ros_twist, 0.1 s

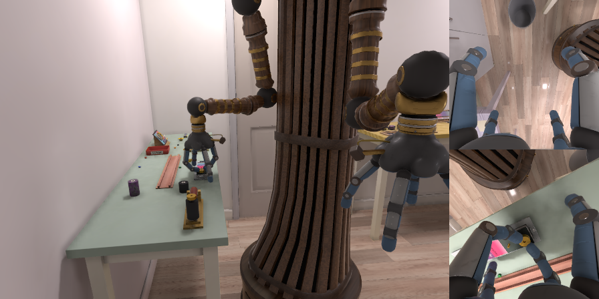R 343 -307 34, 0 0 -100, 91 -42 0, 16, tips 0 -17 163, 115 0 177, 2 19 163, -115 0 177. L 492 466 146, 0 0 -100, 0 -100 0, 195, tips 0 110 179, 110 0 179, 0 -110 179, -110 0 179. Base. Camera 1095 537 445, -70 -65 -27, -67 74 -4

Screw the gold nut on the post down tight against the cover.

right_twist: {linear: {x: 0.000, y: 0.000, z: 0.000}, angular: {x: 0.00, y: 0.00, z: 0.00}}
right_gripper: {position: 0.001}
right_thumb: {thumb_x: -0.005, thumb_y: -0.080, thumb_z: 0.060}
right_index: {index_x: 0.000, index_y: 0.000, index_z: 0.000}
right_middle: {middle_x: 0.015, middle_y: 0.125, middle_z: 0.100}
right_ring: {ring_x: 0.000, ring_y: 0.000, ring_z: 0.000}
left_twist: {linear: {x: 0.000, y: 0.000, z: 0.000}, angular: {x: 0.00, y: 0.00, z: 0.00}}
left_gripper: {position: 0.195}
left_thumb: {thumb_x: 0.000, thumb_y: 0.000, thumb_z: 0.000}
left_index: {index_x: 0.000, index_y: 0.000, index_z: 0.000}
left_middle: {middle_x: 0.000, middle_y: 0.000, middle_z: 0.000}
left_ring: {ring_x: 0.000, ring_y: 0.000, ring_z: 0.000}
cmd_vel: {linear: {x: 0.000, y: 0.000}, angular: {z: 0.00}}
